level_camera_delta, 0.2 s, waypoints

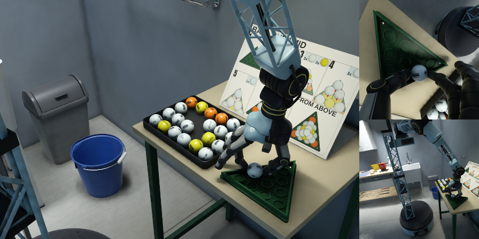R 185 689 788, -14 99 4, -95 -14 28, 38, tips 0 -31 176, 30 94 176, 0 30 178, -30 95 176. Camera 736, -2 56 83, 100 3 0

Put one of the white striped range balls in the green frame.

R501502501500500500501t500499500i500500500m500501500r500500500
